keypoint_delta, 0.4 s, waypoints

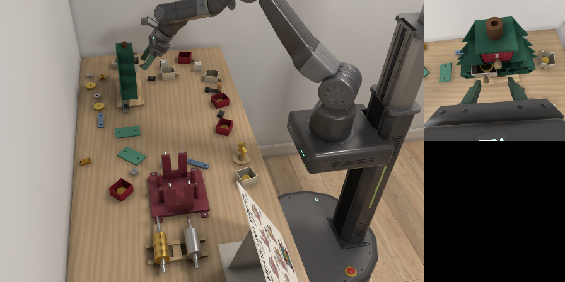R -244 941 1497, -57 82 -10, -17 0 98, 60. Base. Camera 1097, 1 67 74, 100 -2 0

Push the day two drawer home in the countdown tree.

R476500498500501500500500500 B500500500
